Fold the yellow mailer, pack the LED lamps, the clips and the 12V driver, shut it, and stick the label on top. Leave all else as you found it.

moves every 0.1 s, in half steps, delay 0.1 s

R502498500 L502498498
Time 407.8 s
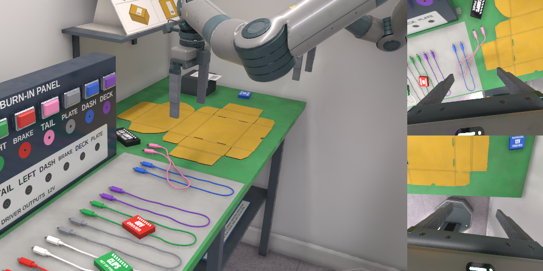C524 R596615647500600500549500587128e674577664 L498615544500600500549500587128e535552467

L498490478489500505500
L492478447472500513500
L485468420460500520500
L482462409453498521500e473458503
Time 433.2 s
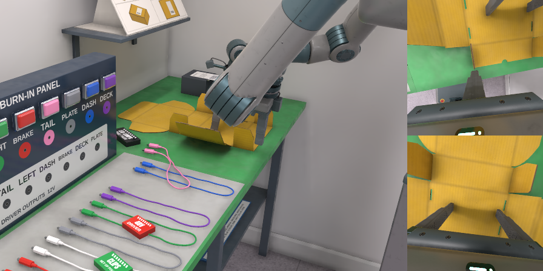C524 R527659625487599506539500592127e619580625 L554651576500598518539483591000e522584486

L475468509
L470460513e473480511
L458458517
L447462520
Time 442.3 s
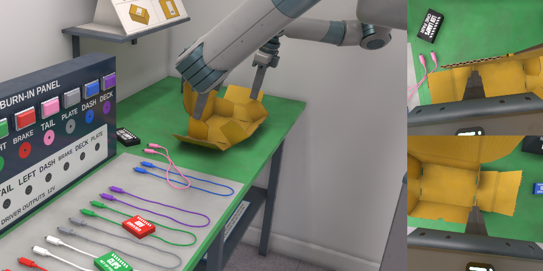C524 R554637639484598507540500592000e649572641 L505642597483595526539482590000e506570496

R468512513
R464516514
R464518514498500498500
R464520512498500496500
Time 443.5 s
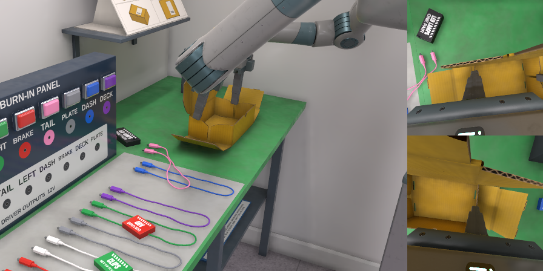C524 R539645645495600503540500592000e627572639 L505642597483595526539482590000e506570496

R502512500 L506478483498500500540
R500512500 L508444463496500502540
L500436428492500503540
L485456396489500505524
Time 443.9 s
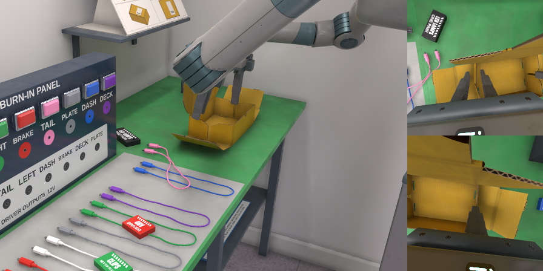C524 R539645645495600502540500592000e627572639 L506636593482595525539484590040e505570494

L476482373487500505500e464484409
L471494366485500504500e467482402
L469498366485500504500e471478402
L470504368485500504500e478480405
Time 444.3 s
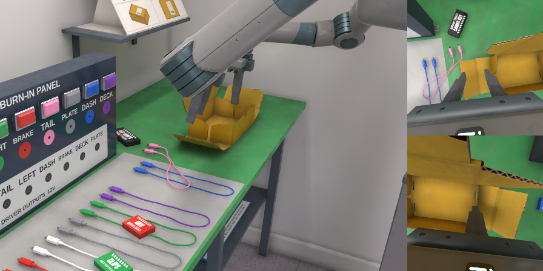C524 R539645645495600502540500592000e627572639 L502632568479596517540492591055e498566474

L473526382485500504500e487486414
L480556405488500501500
L488592442490500497500
L496602479493500493500
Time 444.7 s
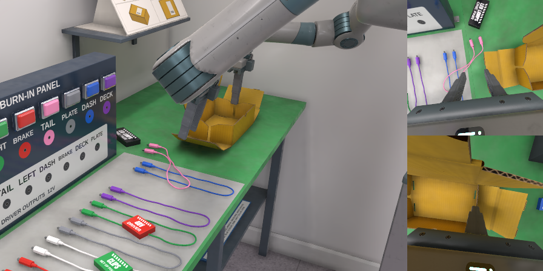C524 R539645645495600503540500592000e627572639 L498639551478597511540499592055e497565463

L513556526497500494500
L527488561502500496500e504508557
L537442581
L537434583504500498500
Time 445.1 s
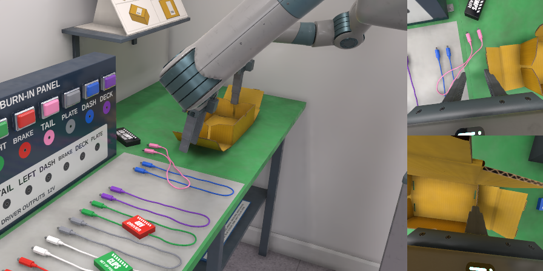C524 R539645645495600503540499592000e627572639 L500646556481598509540499592054e500569465

L537446581511500495500
L535462580521500490500
L537478581532500485500
L537490581538500482500e515516494
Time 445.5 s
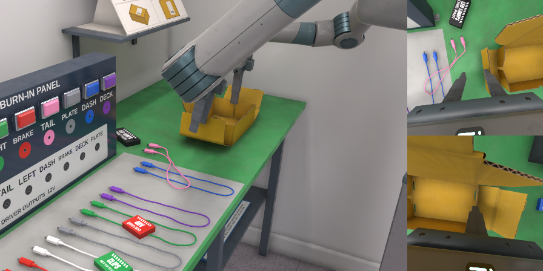C524 R539644645495600503540500592000e627572639 L507637570485597517540490591054e500569475

L537506581540500482500e522522486
L536522576542500483500e530528481
L531534568542498489500
L526536557540494498500
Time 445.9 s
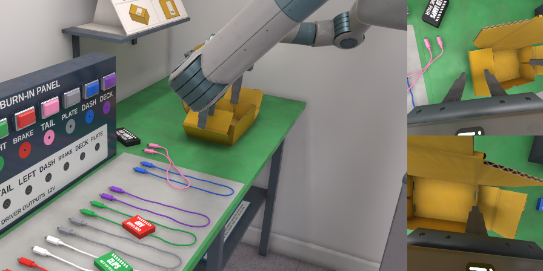C524 R539644645495600503540500592000e627572639 L513639586495590543537461585055e506574472

L524528551533488512500
L525520549526486521500
L523514545511486527500
L520514538499486530500
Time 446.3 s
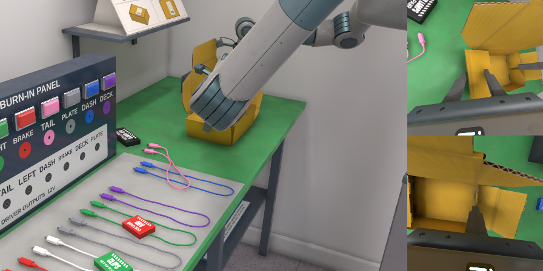C524 R539645645495600503540499592000e627572639 L517643593485581557535451580055e515581471

L515520526485488530500
L511530511475492529500
L506538499467496524500e524504573
L503544494464500520500
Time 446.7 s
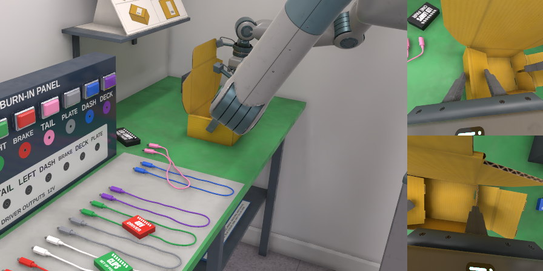C524 R539645645495600503540500592000e627572639 L519647597466582547537466586055e525587481

L498540486462500518500
L494534479462500516500
L493528475468500513500
L491518477475500511500
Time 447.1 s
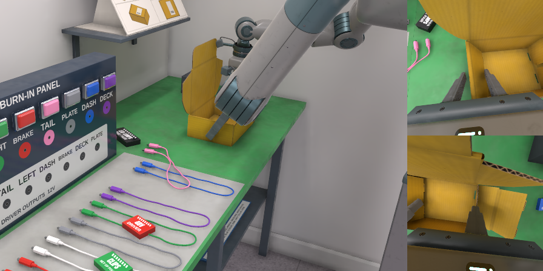C524 R539645646495600503540500592000e627572639 L519654595457586528540490591055e528587493

L492510483
L497504492492500503500
hold
hold
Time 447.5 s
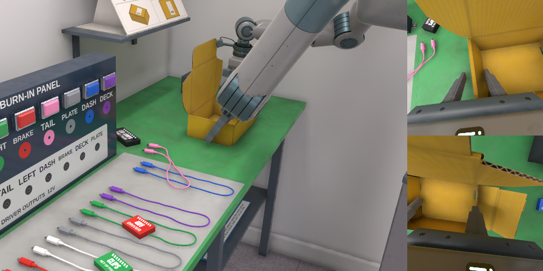C524 R539645646495600503540500592000e627572639 L518656593454587520540500592055e530586497

hold
L498498498500500500460
R501508494 L498498498500500500460
R496476481500500504500 L498498498500500500460
R488442464499502508500 L497502494500500500490
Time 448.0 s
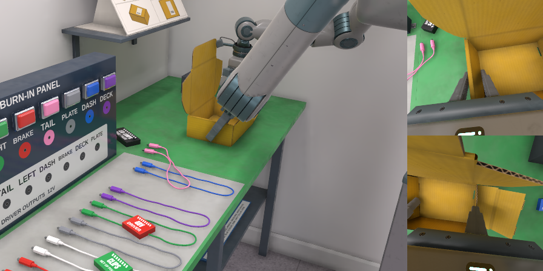C524 R539645645495600503540500592000e627572639 L518656593454587521540500592028e530586498

R465436434495502511500 L500500496498500502490
R448452408491500509500 L502500498
R434474390487500507500 L502498498498500502493
R429484383485500506500 L498498498500500500500
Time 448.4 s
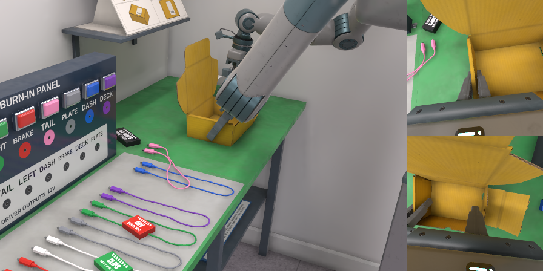C524 R534636636489599500540504591000e626573637 L518656593454587520540500592012e529586497

R429488383483500506500 L498498498500500500497
R430490386483500506500
R432492388483500506500
R438498392485500506500
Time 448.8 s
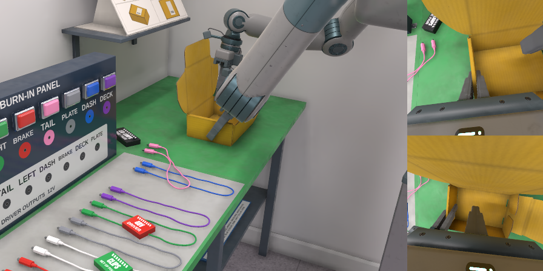C524 R519634613485598489540516590000e612577626 L517656593454587520540500592009e530586497

R449520414485500506500
R465542438487500507500
R481550468
R494542485
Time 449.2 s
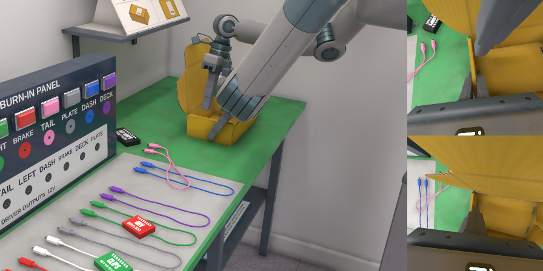C524 R511637599483597482539524589000e607579620 L517656593454587520540500592009e530586497

R500532498 L502502498
R502532500 L502504498
R502538500 L502508498
R502544500 L502512498
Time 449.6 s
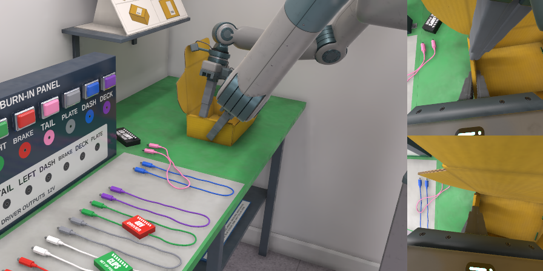C524 R510641598481596479539527588000e607580618 L517656593454586520540500592009e530586497

R502544498502500498500 L502512498
hold
L502512498
hold
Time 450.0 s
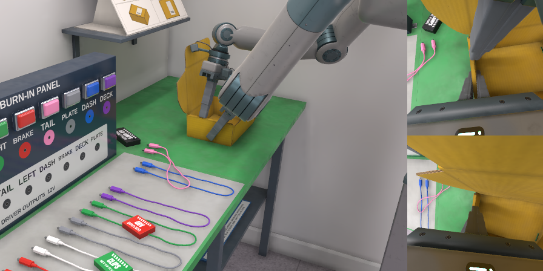C524 R510641598481596478538528588000e606580618 L517656593454586520540500592009e530586498

hold
R515504514512502501500e521502512
R529470531517502506500
R553448564529504509500
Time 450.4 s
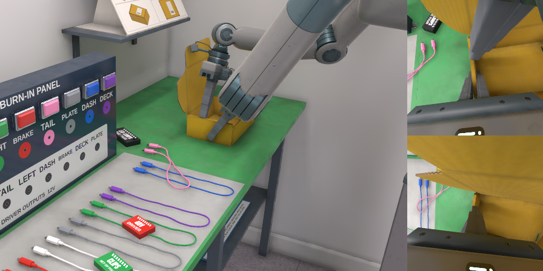C524 R510641598481596480538526589000e609580620 L517656593454586520540500592009e530586498

R571438586533504514500
R579452603531504512500
R576470613523502509500
R567486618516502504500
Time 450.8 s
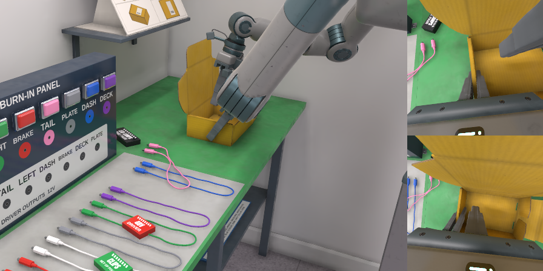C524 R522632614474596498540512591000e625579630 L517656593454586520540500592009e530586497

R561496620510500499500
R559500619506500497500 L502510498
R561500622504500496500
R561500620504500496500
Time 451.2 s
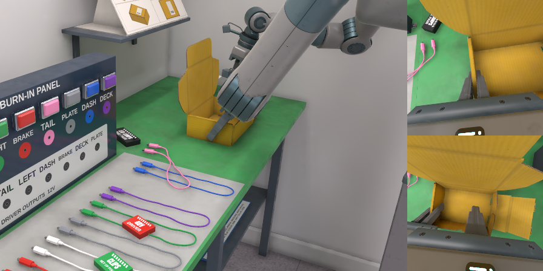C524 R532631633473596504540507592000e634575637 L517656593454586520540500592009e530586497

R561500620506500499500
R559502619506500499500
R561502620506500497500
R559506619
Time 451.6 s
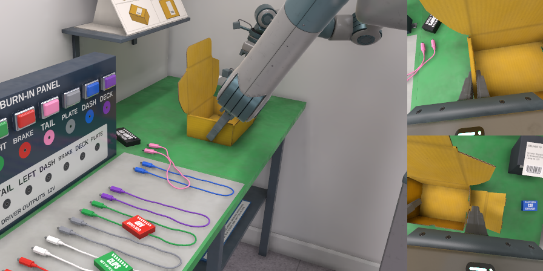C524 R544632658475596507540504592000e647566647 L517656593454586520540500592009e530586497

R556514613504502496500
R543550585503502492500
R527580549501500490500
R510572519499500492500
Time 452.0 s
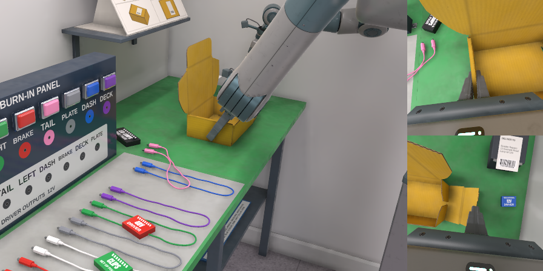C524 R553637677478597509540501592000e649564649 L517656593454586520540501592009e530586497

R504538504
hold
hold
hold
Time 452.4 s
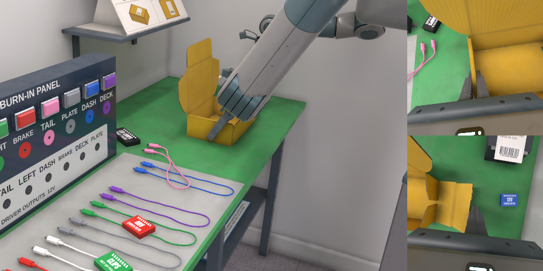C524 R554644678481598508540500592000e647565648 L517656593454586520540500592009e530586497

hold
hold
R489482475494500501540
R479466453487500505540
R469454434483500508540e498496504
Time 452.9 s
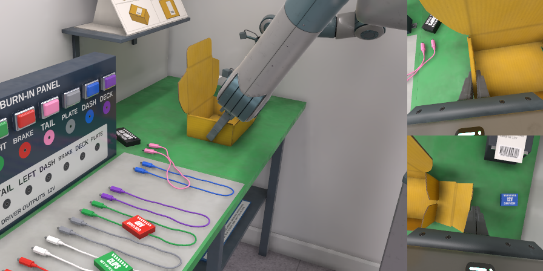C524 R554644677481598508540501592015e647565648 L517656593454586520540500592009e530586497

R468458428481500510500
R466470424475500511500
R465484420466500514500
R463506417460498518500
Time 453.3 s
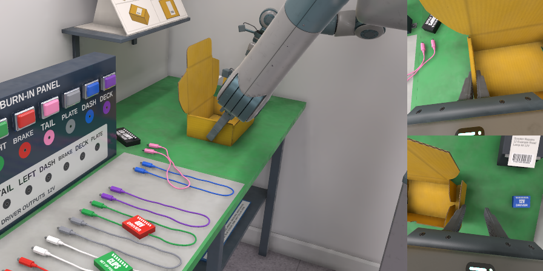C524 R548636666475597496540513591055e647565648 L517656593454586520540500592009e530586497

R465522420460500520500
R470534430465502524500
R475538439473506529500
R478532447487512531500
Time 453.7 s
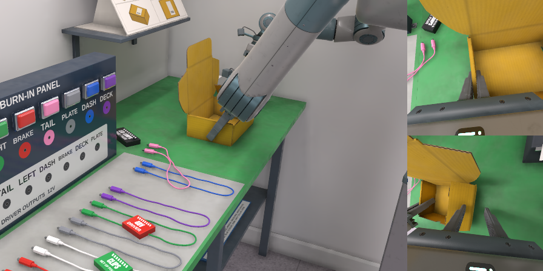C524 R542639651462588472536542583055e648571642 L517656593454586520540500592009e530586497

R479526449501516530500
R481520454515516526500
R485520458526514519500
R491524469533510508500
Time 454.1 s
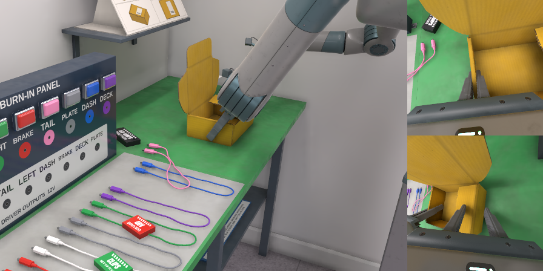C524 R538643644446580474535549580055e655576635 L517656593454586520540500592009e530586497

R498532482538506498500
R503538492541502491500
R506544499540500486500
R509542509538500484500
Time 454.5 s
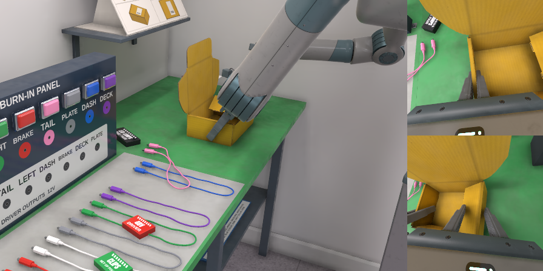C524 R538647640444583495538531587055e658581628 L517656593454586520540500592009e530586497

R512536517538500484500
R512526521532500485500
R512518519525500489500
R506508515515500494500
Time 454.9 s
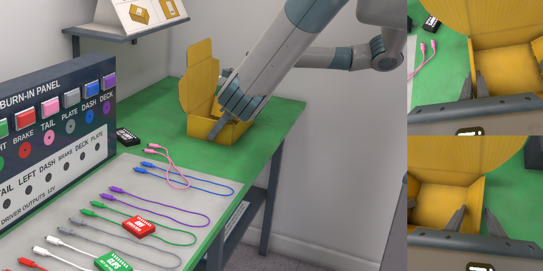C524 R539654642451586514540508592055e656585623 L517656593454586520540500592009e530586497

R503504506508500497500
hold
hold
hold
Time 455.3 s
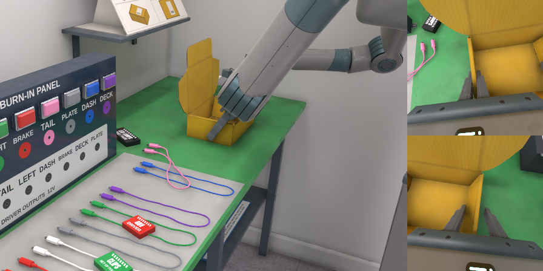C524 R540656644454586520540500592055e655586622 L517656593454586520540500592009e530586497

R500500500500502500460 L500470500495500489517e477486507
R500498502500502500460 L496430502490500479500e458474513
R500498502500502500460 L491392507487500470500e445462524
R502498500500500498490 L497388512487502468500e454460535
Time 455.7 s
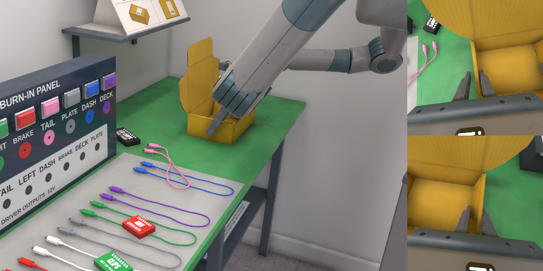C524 R540656645454587520541501591015e655586622 L517647594463591516540500592026e524583499

R500498496502500498493 L509410543493502469500e475462558
L523442579499502472500e499464578
L532470606505502474500
L535482617508502479500
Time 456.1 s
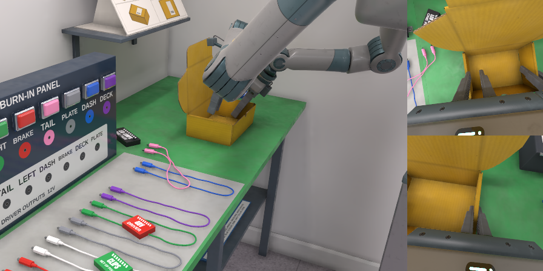C524 R540656644455587520541500591009e655586622 L519635603478597514541496591026e522578507

L537488619510502479500
L537490617510502481500
L535490617510502481500
L535494617510502481500
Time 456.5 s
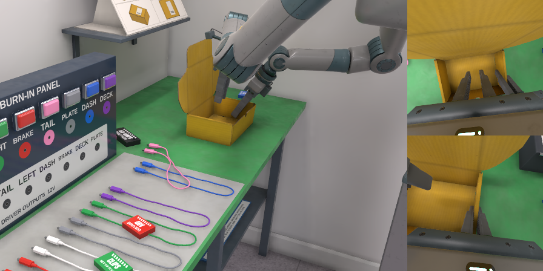C524 R540656645455587520541500591009e655586622 L526634627493598520540485590026e529570529

L534510612512500483500
L533528600514500485500e541444583
L523526565511500491500e526458555
hold
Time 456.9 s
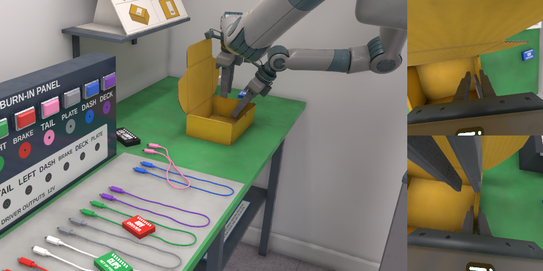C524 R540656645455587520541500591009e655586621 L531637646502597526539476589026e536561544

hold
L498498496
hold
hold
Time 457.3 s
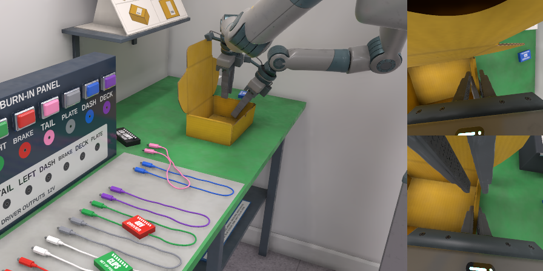C524 R540656644455587520541500591009e654586621 L531637646502596527539474589026e536560544

hold
R502496498 L500496496
L500494496
hold
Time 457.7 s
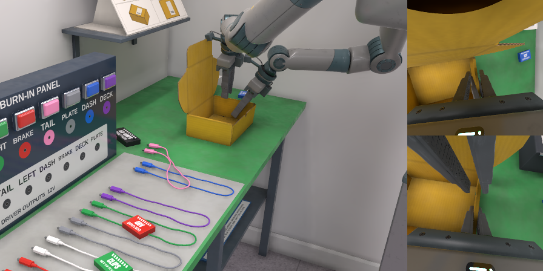C524 R540656645455587520541500591009e655586621 L531637647502596527539474589026e536560544

hold
hold
hold
Le487486505
Le477478506
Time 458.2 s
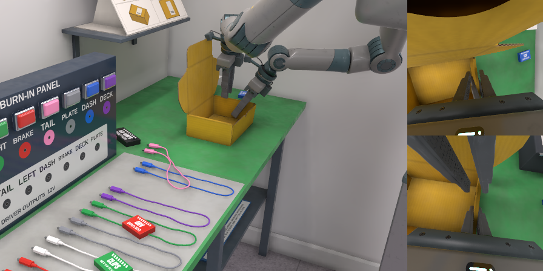C524 R540656645455587520541500591009e655586621 L532637647502596527539474588026e536560544

Le471474507
Le473474507
L500500496500500500474e477474509
L502506496e489480509
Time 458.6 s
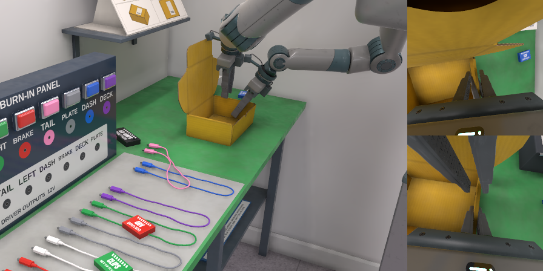C524 R540656644455587520541500591009e655586621 L531637646502596527539475589026e532557544

L502514496e501486510
L502522496
R502498496 L500526496
R500500496 L500528496
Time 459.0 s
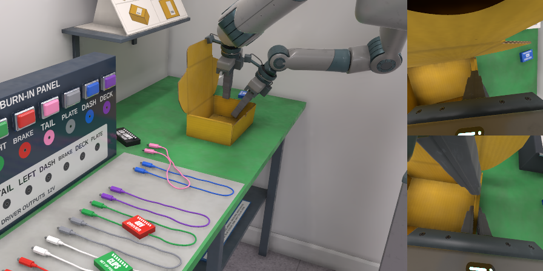C524 R540656645455587520541500591009e655586621 L532641647502596527539474588000e531555545

R500502496 L499530494
R500506496 L499536494
R500510496 L499540494
hold
